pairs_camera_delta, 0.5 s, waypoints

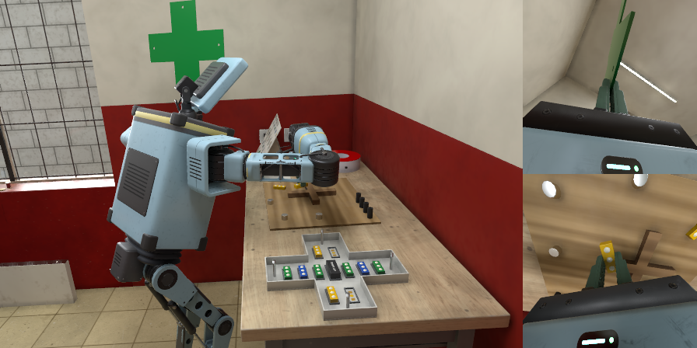R 162 35 1533, 6 95 32, -43 -27 86, 19. L -319 -417 1787, -2 -97 -25, -32 24 -91, 4. Base. Camera 635, -5 -95 -32

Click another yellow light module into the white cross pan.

R: position x=+39 y=+53 z=-162 rotation rx=+1.3 ry=+31.2 rz=+11.0 grip=-19 | L: position x=+0 y=-1 z=-1 rotation rx=+0.1 ry=-0.1 rz=+0.1 grip=-4 | base forward=+0 left=+0 turn_left=+0.0
